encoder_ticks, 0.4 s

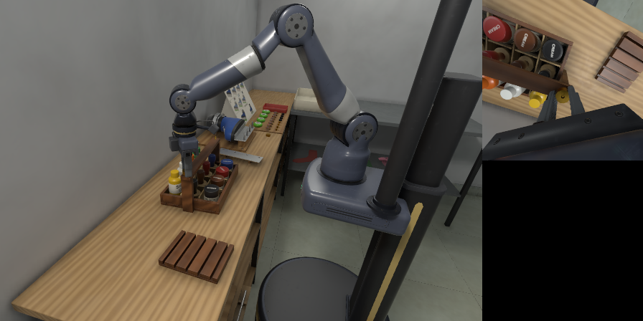R joints -30 47 73 0 61 164, 515 258 156, 0 0 -100, -71 70 0, 24. Torso joints 544. Base. Camera 121 884 564, 29 -84 -45, -93 -35 5
1711,2580,2874,2046,2740,3916,24,544,0,0,2048

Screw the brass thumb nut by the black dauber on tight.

1710,2580,2871,2046,2743,3919,35,544,0,0,2048
